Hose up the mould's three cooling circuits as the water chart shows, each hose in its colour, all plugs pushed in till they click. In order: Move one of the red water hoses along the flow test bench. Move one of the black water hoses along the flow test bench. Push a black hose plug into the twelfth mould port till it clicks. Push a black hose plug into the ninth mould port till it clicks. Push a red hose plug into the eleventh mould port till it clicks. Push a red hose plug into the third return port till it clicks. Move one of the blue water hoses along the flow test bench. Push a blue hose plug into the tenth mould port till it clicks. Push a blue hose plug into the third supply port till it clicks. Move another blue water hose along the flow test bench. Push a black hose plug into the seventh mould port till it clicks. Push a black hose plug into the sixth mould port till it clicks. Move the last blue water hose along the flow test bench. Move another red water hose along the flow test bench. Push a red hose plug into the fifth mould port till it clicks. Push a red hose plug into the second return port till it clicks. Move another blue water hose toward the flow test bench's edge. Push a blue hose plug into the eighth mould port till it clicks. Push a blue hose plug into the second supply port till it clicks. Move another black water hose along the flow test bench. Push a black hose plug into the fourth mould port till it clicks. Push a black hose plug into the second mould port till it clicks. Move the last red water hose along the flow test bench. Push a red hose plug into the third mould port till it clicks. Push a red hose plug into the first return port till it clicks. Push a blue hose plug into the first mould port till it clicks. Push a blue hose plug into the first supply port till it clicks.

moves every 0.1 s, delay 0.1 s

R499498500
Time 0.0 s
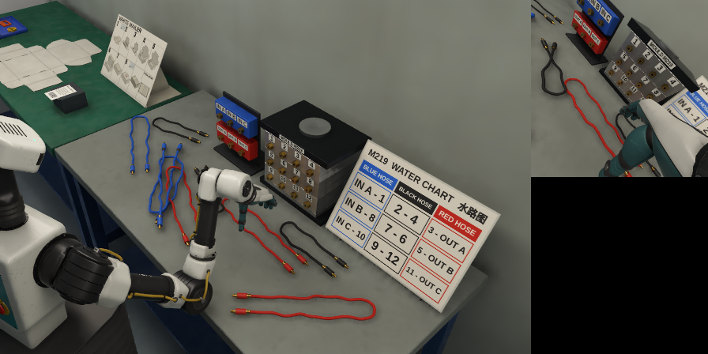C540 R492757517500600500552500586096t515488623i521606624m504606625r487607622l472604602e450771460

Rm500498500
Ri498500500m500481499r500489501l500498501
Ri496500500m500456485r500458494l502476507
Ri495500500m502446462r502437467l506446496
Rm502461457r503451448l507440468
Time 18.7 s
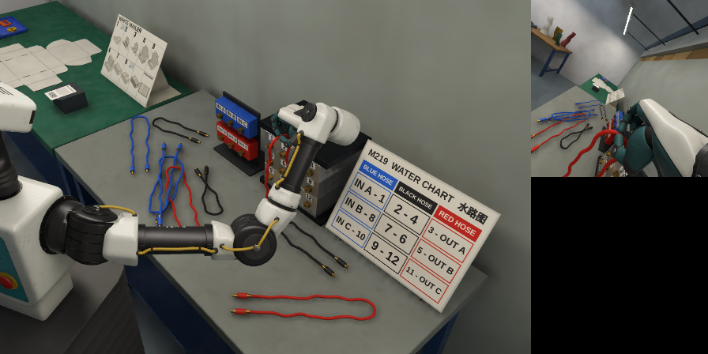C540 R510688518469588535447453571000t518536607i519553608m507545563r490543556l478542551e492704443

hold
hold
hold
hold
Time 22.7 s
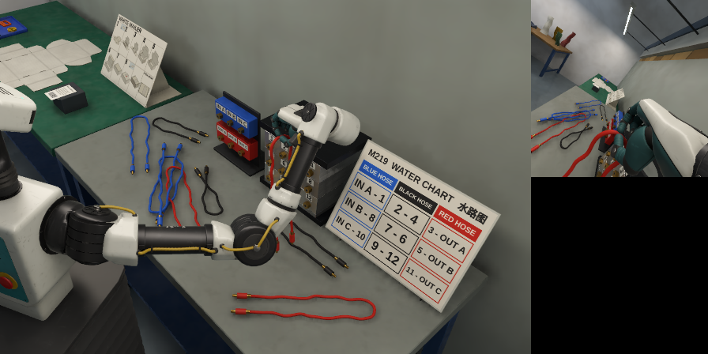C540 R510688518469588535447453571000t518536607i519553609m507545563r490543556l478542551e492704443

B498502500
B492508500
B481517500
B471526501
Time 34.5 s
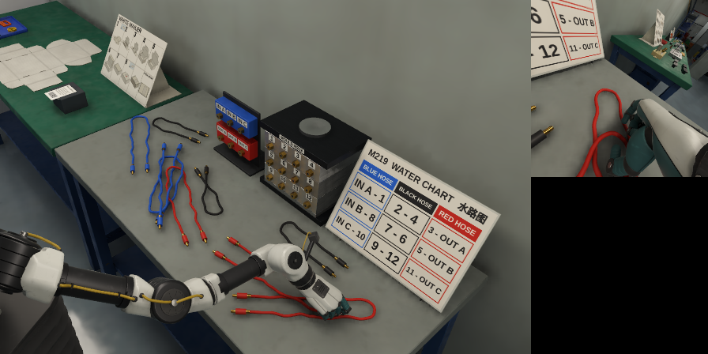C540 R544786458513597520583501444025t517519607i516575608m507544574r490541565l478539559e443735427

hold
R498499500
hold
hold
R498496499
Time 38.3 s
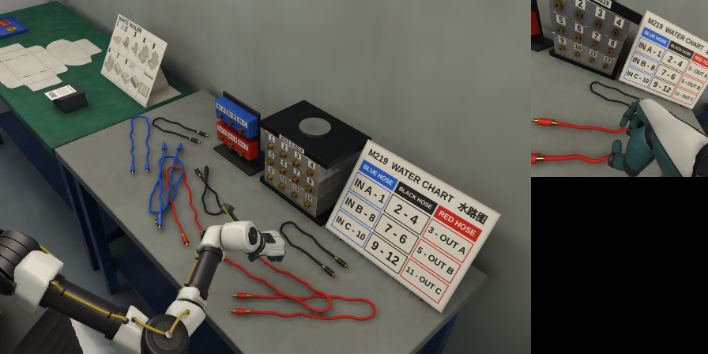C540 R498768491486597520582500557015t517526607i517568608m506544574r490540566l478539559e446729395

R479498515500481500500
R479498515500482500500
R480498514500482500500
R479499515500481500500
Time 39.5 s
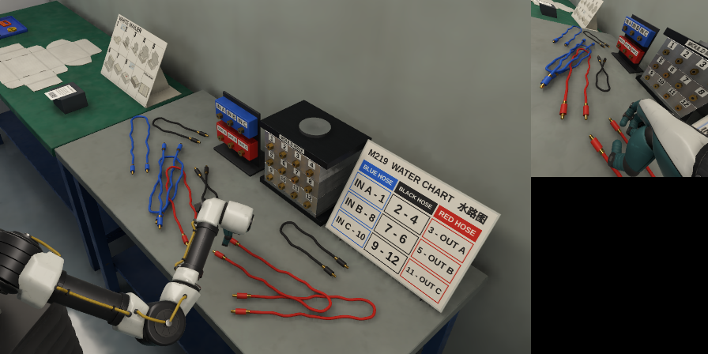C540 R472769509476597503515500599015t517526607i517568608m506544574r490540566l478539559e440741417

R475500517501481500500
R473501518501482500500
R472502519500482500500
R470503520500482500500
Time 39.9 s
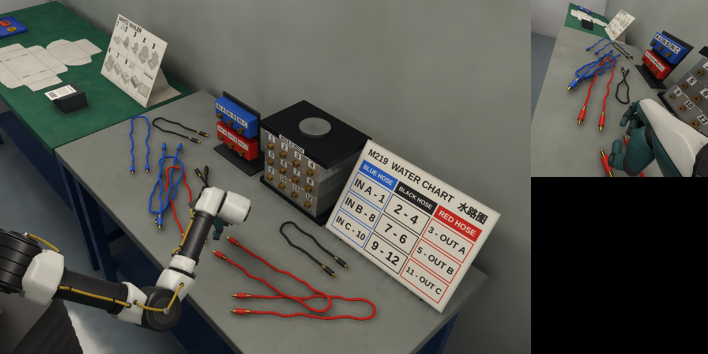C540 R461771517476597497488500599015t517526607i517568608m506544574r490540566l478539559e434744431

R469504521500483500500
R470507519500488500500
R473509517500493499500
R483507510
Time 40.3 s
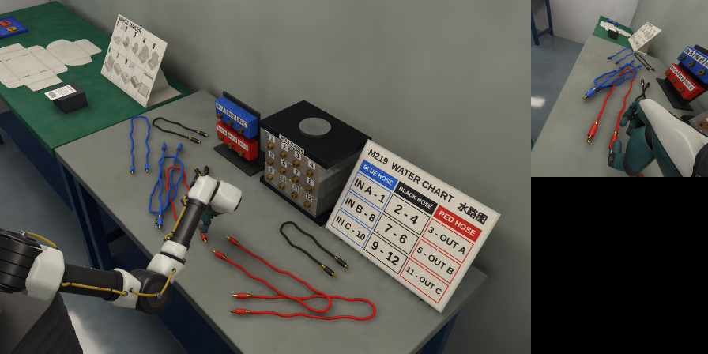C540 R449774525477597493469500595015t517526607i517568608m506544574r490540566l478539559e426747443

R493501503
hold
hold
hold
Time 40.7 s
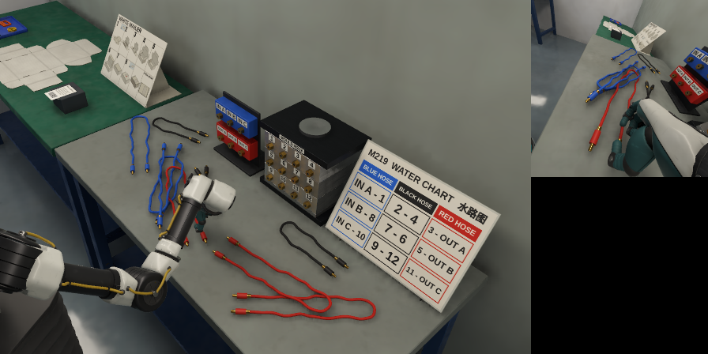C540 R448775526477597493469500595015t517526607i517568608m506544574r490540566l478539559e425748444

hold
R499498500
R500499500
hold
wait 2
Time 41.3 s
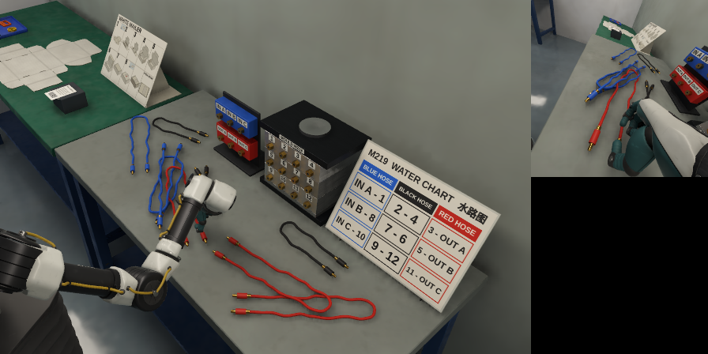C540 R448775526477597493469500595015t517526607i517568608m506544574r490540566l478539559e425748444

B502500500
B510499500
B520498500
B530496499
B537495499
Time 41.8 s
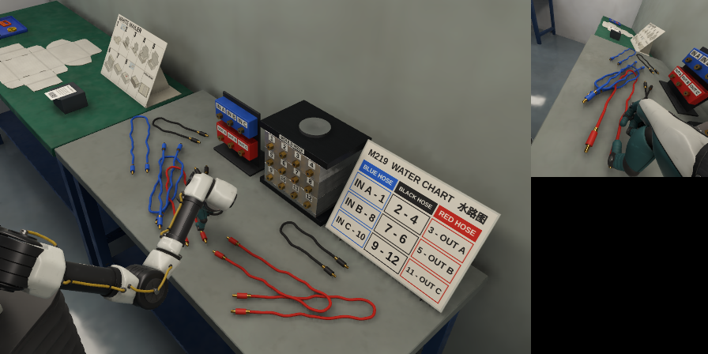C540 R450774530478597493469499595015t517526607i517568608m506544574r490540566l478539559e428748451

B541495500
B542495500
B539496500
R497496497500500500500 B533496500
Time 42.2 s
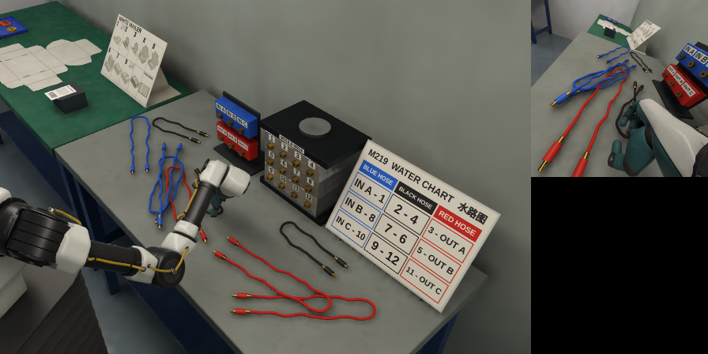C540 R459776546477597493469500595015t517526607i517568608m506544574r490540566l478539559e437748466

B524497500
R498497497 B514498500
hold
hold
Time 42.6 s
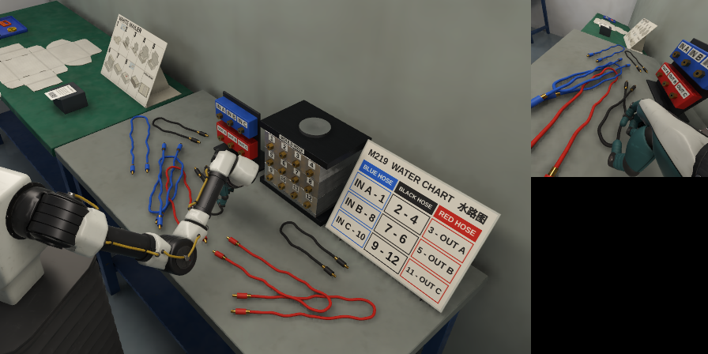C540 R463775554477597492469500595015t517526607i517568608m506544574r490540566l478539559e440748471

hold
hold
hold
hold
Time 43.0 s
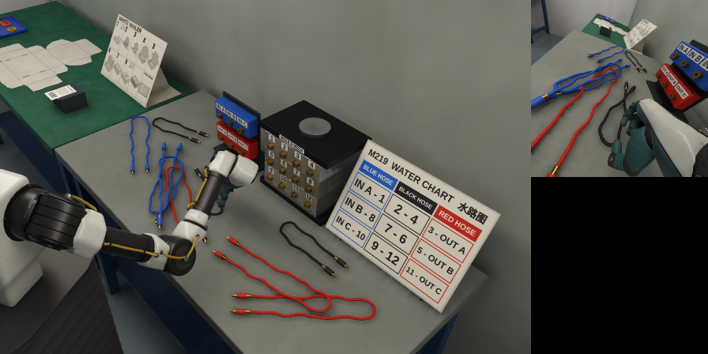C540 R463775553477597493469500595015t517526607i517568608m506544574r490540566l478539559e440748472

hold
hold
hold
R496511495t500502499i500498499
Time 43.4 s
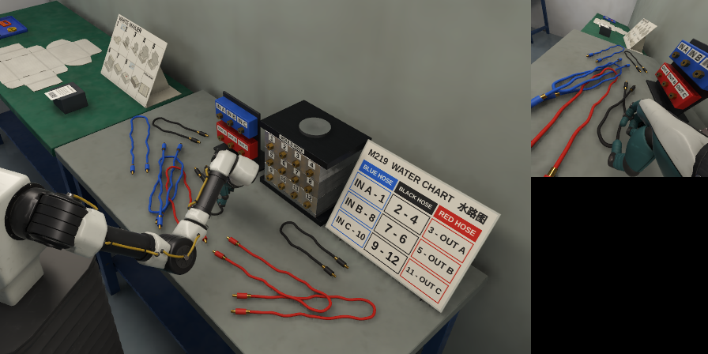C540 R463775554477597493469500595015t517526607i517568608m506544574r490540566l478539559e440748472

R495524492t500505498i500495498m500500498r500500498l501500499
R495530492t500502499i500498499m500500499r500499500l501500500
R496527495t501505498i501495498m500500498r500500498l500500498
R497521498t500499501i500500501m500500501r500500501l500500501
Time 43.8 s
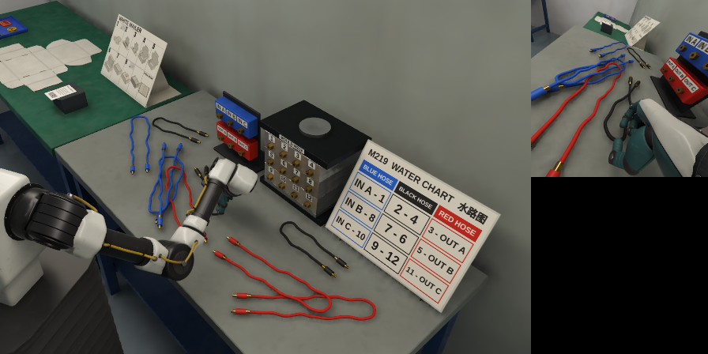C540 R462785551477597493469500595010t517530605i518565606m506544573r490540565l479539559e437751468

R499513499t500503499i500496499m500500499r500501499l500500499
R499506499t500498502i500502502m500500502r500500501l500500501
Rr500500501
Rt500498501
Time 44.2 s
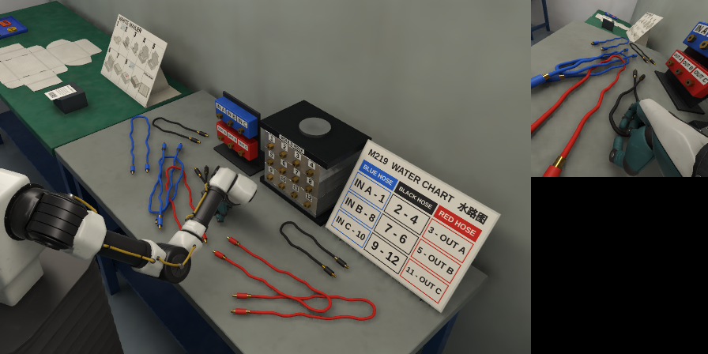C540 R462791551477597493469500595008t517531606i518563607m506543574r490540565l479539559e436752468

hold
Rt500505500i500495500
R499498500
Ri500495500
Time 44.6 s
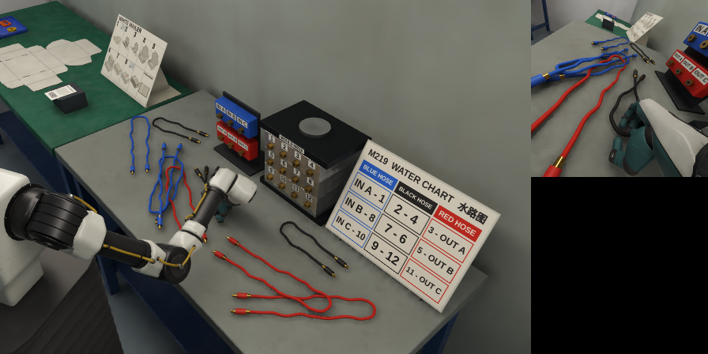C540 R462791551477597493469500595004t518533606i518561608m506544575r490540566l478539559e436752468

Ri501495500
Ri501495500
Rt500501500i501495500
Rt500502500i500495500
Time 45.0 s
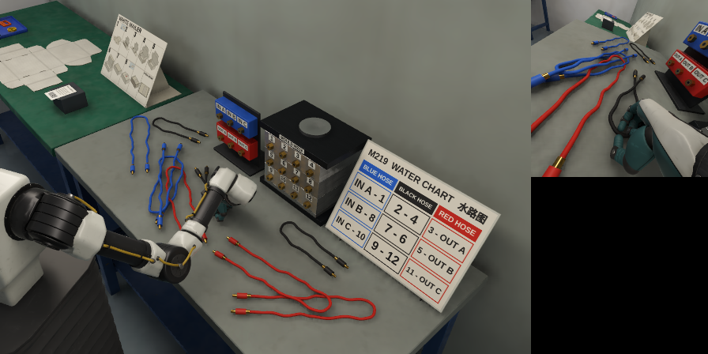C540 R462791551477597493469500595000t518535607i519556609m506544575r490540566l478539559e436752468

Rt500503500i500494499
Rt500504499i501494498
Rt500500499i500498498
Rt501506496i502493495m500500498r500500499l500500499
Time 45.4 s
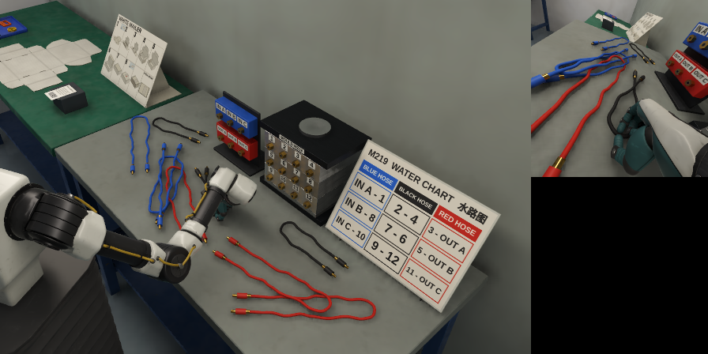C540 R462790551477597493469500595000t517535607i519554609m506544575r490540566l478539559e436752468

Rt501510495i502490494m500500497r500500497l501500497
Ri502490494m500500497
Rm500500497r500500497l501501497
Rm500500497r500500497
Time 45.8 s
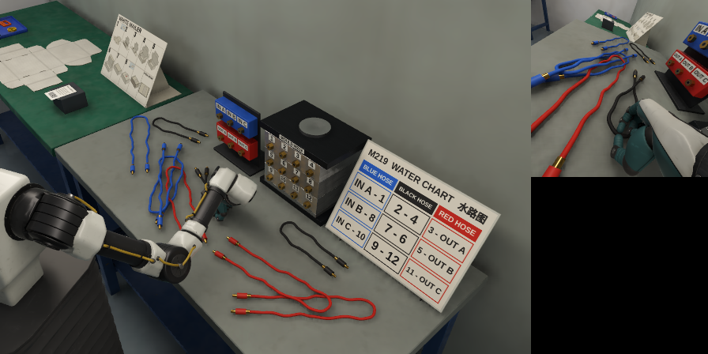C540 R462791551477597493469500595000t518536607i519553609m507544571r490540563l479539556e436752468

Rm500500497r500500497l500500498
Rm500500497r500500497l500500498
Rm500500497r500500497l500500498
R499496500m500500497l500501498
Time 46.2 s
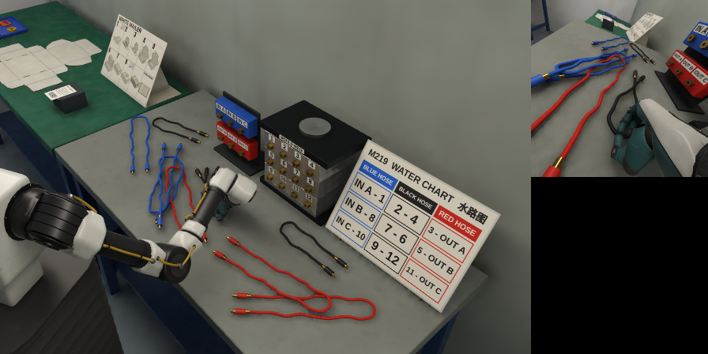C540 R462791551477597493469500595000t518536607i519553609m507544567r490540559l479540554e436752468

R498488500m500500497r500501498l500501498
R498478501501500500500m500500497
R496467505502500500500t501510495m500501498l500501499
R495459509504500501500i502490494r499501499
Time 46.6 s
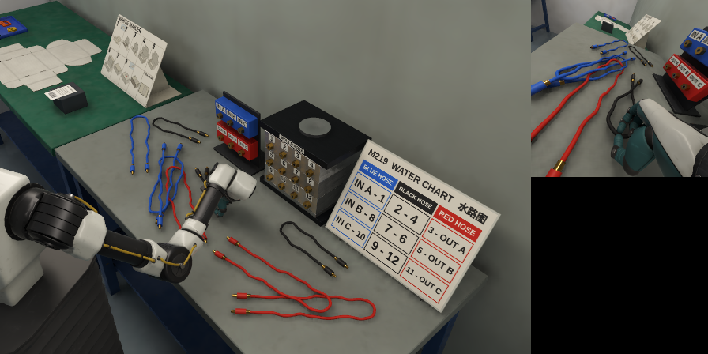C540 R461783552477597494469499595000t518535607i519553609m507544563r491541557l478541552e438751468

R492454514506500502500i502489493m500501499l500501499
R491452518507500503500t501511494r499501499
R490453521507500503500r500502499
R489453522508500503500t501512494i501488493
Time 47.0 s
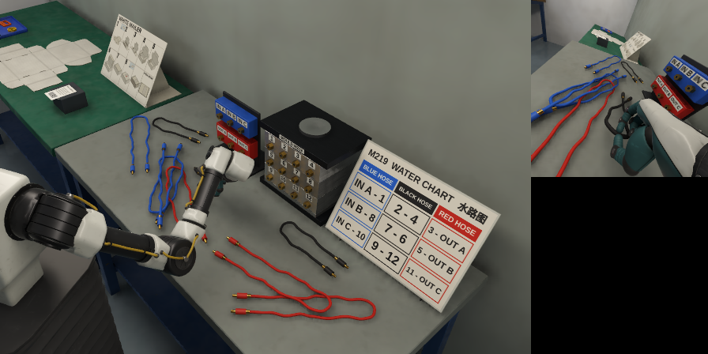C540 R458764560474596503470489595000t518535607i520553609m507545562r490542556l478542551e440747473

R489454524509500503500t501512493i501488492
R490454525509500503500t501513493
R490457527508500503500i502487492
R489458529508500503500t501514492i502487491
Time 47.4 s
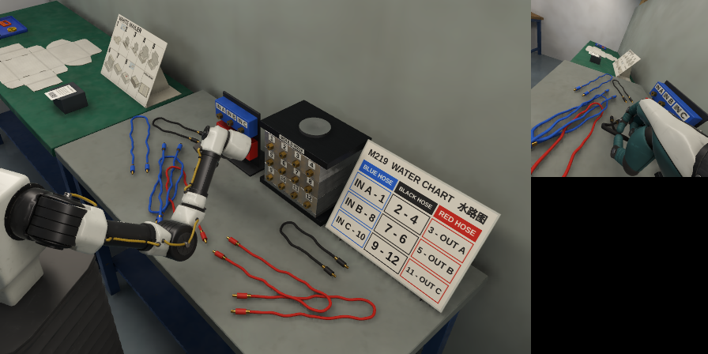C540 R454745571470594515470476592000t518535607i519553609m507545562r490543556l478542551e440741482

R488460531508500502500
R487462532507500502500i503486491
R486463534507500502500t502515491i503486490
R487466533507500502500
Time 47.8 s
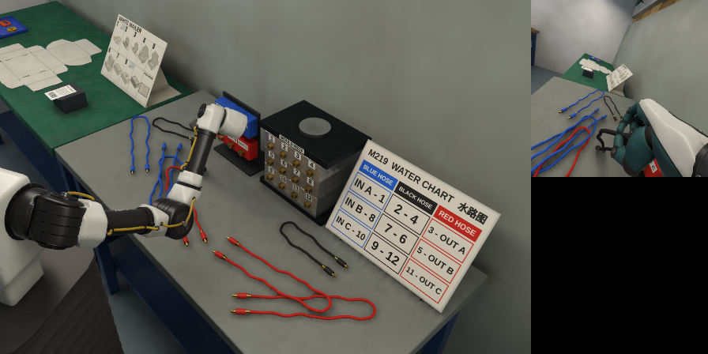C540 R449730586466591524471465589000t518535607i519553609m507545562r490543556l478542551e436732495

R488471530506500501500t502516490i504485489
R490475526505500501500t502518489i504483488
R493484515t502520488i504482486
hold
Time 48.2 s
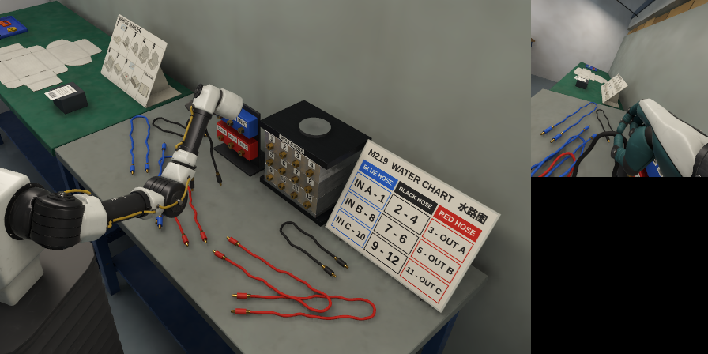C540 R446720597464589530471459587000t518536607i519553609m507545562r490543556l478542551e433724503

hold
R499498499
hold
hold
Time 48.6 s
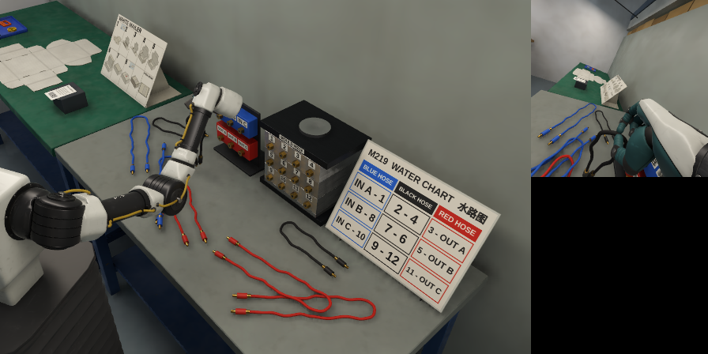C540 R446720597465589530472459587000t518536607i519553609m507545562r490543556l478542551e433724503

hold
hold
hold
hold
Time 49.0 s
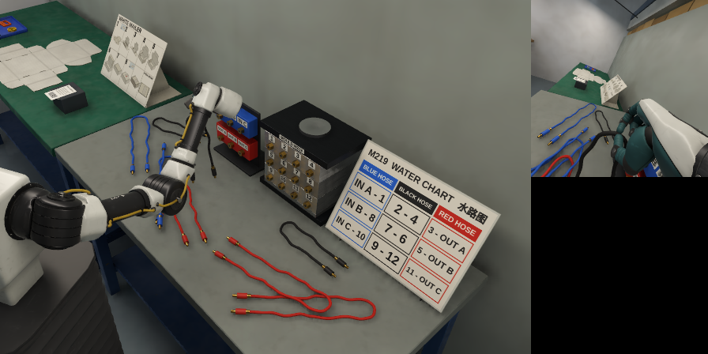C540 R446720597465589530472459587000t518536607i519553609m507545562r490543556l478542551e433724503

hold
hold
hold
hold
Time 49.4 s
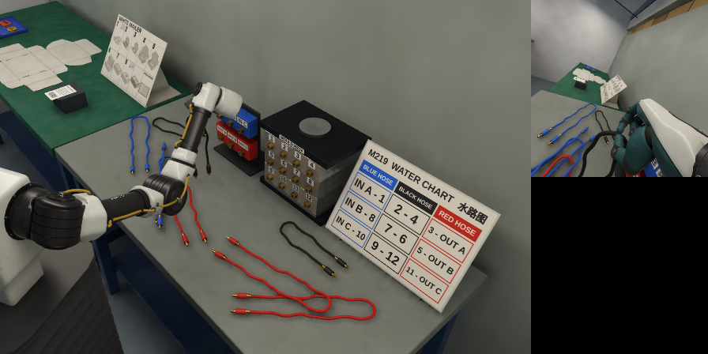C540 R446721597465589530472459587000t518536607i519553609m507545562r490543556l478542551e433724503

hold
hold
hold
hold
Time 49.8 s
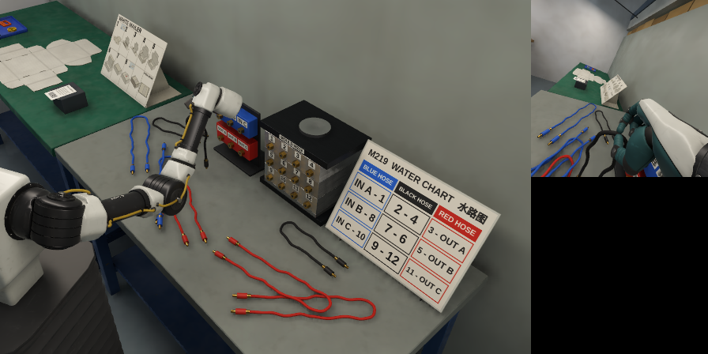C540 R446721597465589530472459587000t518536607i519553609m507545562r490543556l478542551e433724503

hold
hold
hold
hold
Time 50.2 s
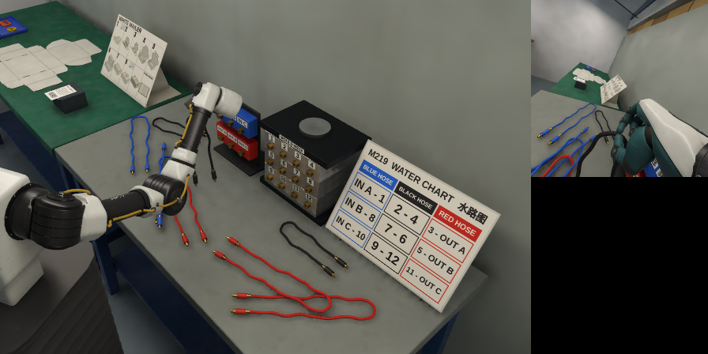C540 R446720597465589530472459587000t518536607i519553609m507545562r490543556l478542551e433724503

hold
hold
hold
hold
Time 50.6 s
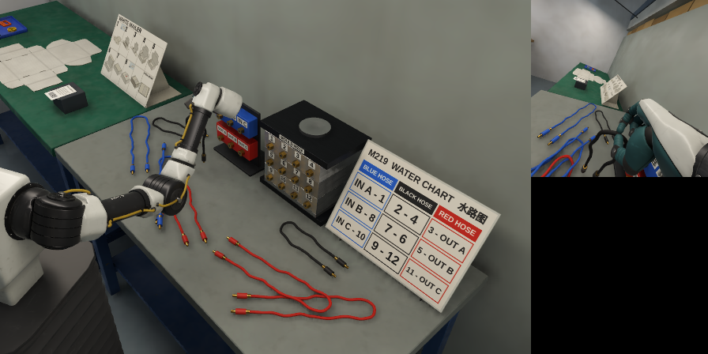C540 R446721597465589530472459587000t518536607i519553609m507545562r490543556l478542551e433724503

hold
hold
hold
hold
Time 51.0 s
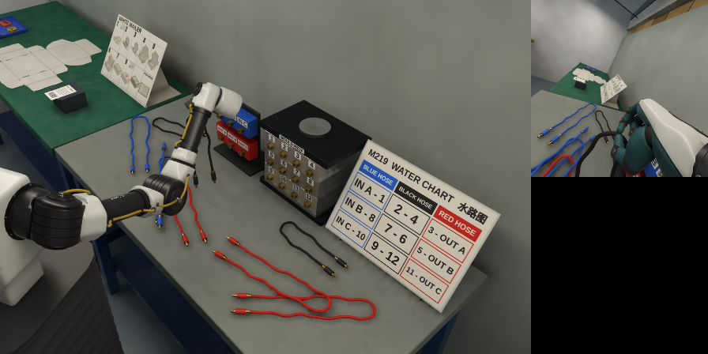C540 R446720597465589530472459587000t518536607i519553609m507545562r490543556l478542551e433724503

hold
hold
hold
hold
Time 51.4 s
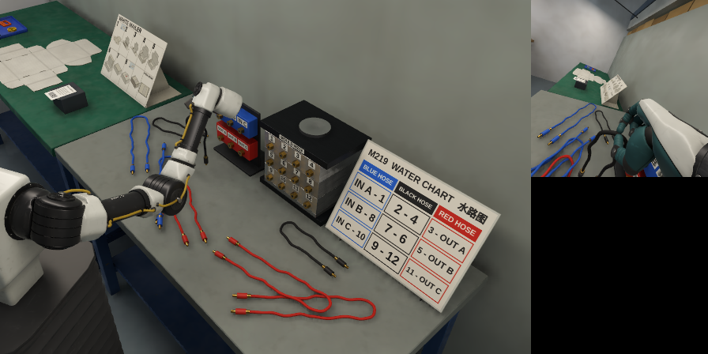C540 R446721597465589530472459587000t518536607i519553609m507545562r490543556l478542551e433724503

hold
hold
hold
hold
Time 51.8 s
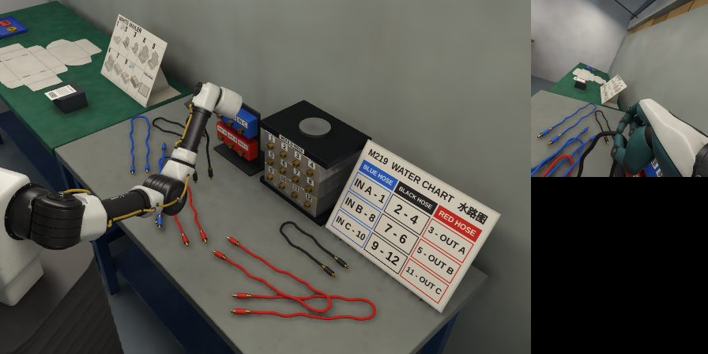C540 R446720597465589530472459587000t518536607i519553609m507545562r490543556l478542551e433724503

hold
hold
hold
hold
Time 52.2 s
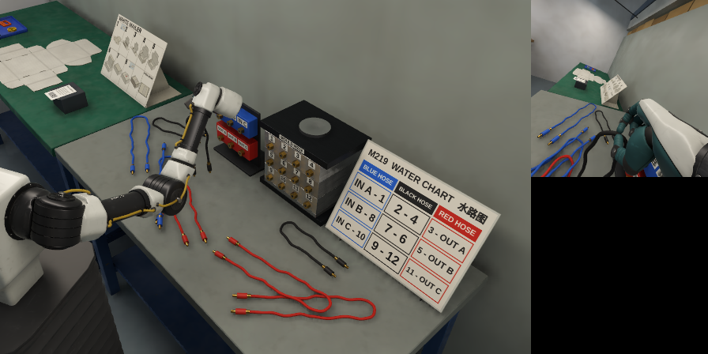C540 R446721597465589530472459587000t518536607i519553609m507545562r490543556l478542551e433724503

hold
hold
hold
hold
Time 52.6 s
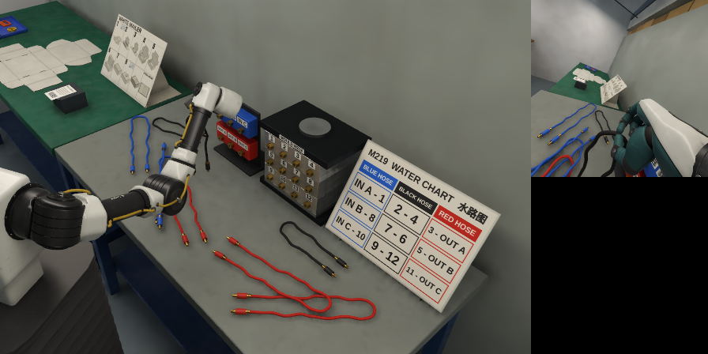C540 R446720597465589530472459587000t518536607i519553609m507545562r490543556l478542551e433724503

hold
hold
hold
hold
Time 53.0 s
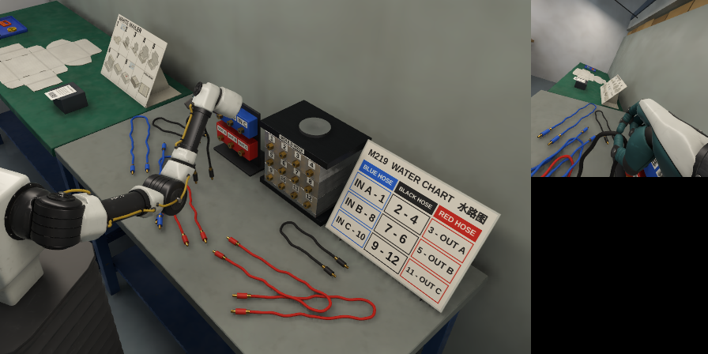C540 R446720597465589530472459587000t518536607i519553609m507545562r490543556l478542551e433724503

hold
hold
hold
hold
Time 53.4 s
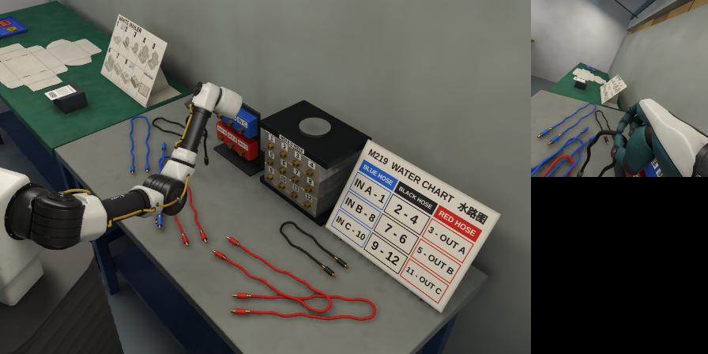C540 R446721597465589530472459587000t518536607i519553609m507545562r490543556l478542551e433724503

hold
hold
hold
hold
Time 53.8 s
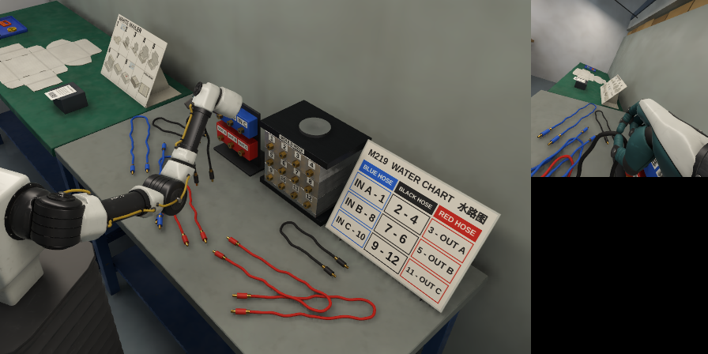C540 R446720597465589530472459587000t518536607i519553609m507545562r490543556l478542551e433724503

hold
hold
hold
hold
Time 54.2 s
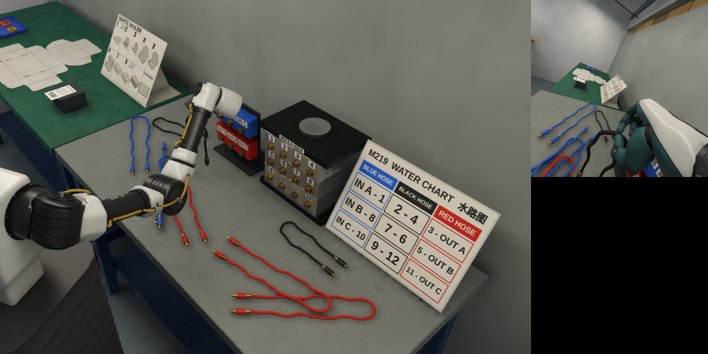C540 R446721597465589530472459587000t518536607i519553609m507545562r490543556l478542551e433724503

hold
hold
hold
hold
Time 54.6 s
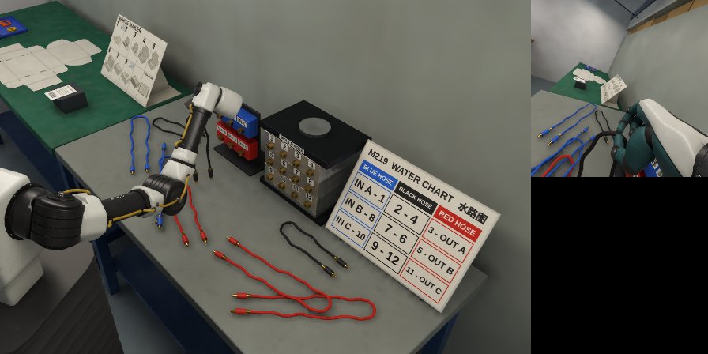C540 R446720597465589530472459587000t518536607i519553609m507545562r490543556l478542551e433724503

hold
hold
hold
hold
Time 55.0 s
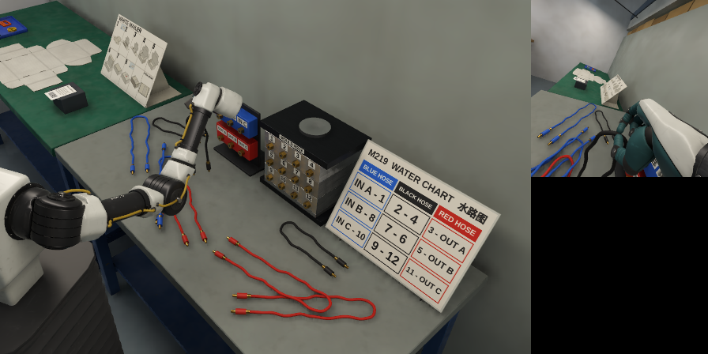C540 R446721597465589530472459587000t518536607i519553609m507545562r490543556l478542551e433724503

hold
hold
hold
hold
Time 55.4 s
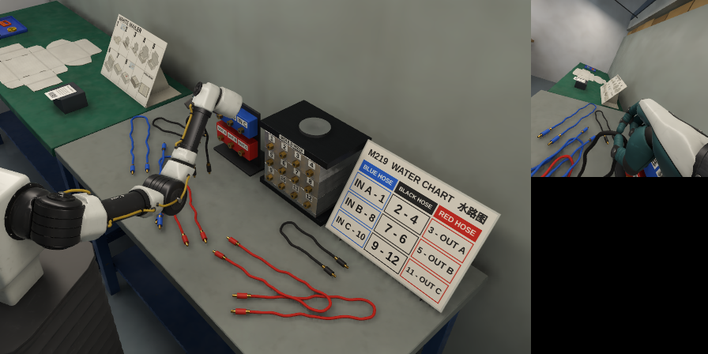C540 R446720597465589530472459587000t518536607i519553609m507545562r490543556l478542551e433724503

hold
hold
hold
hold
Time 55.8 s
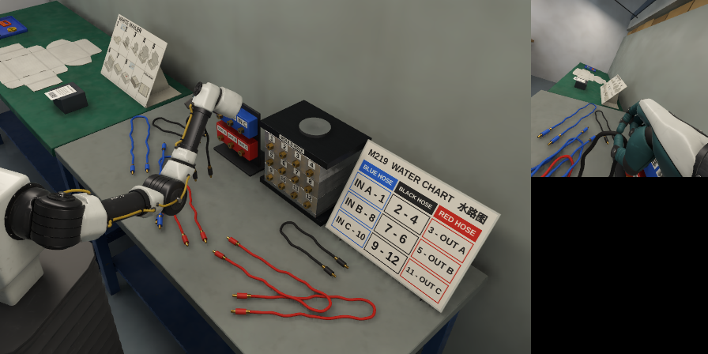C540 R446720597465589530472459587000t518536607i519553609m507545562r490543556l478542551e433724503

hold
hold
R501499506500497500500
R503500512500494500500
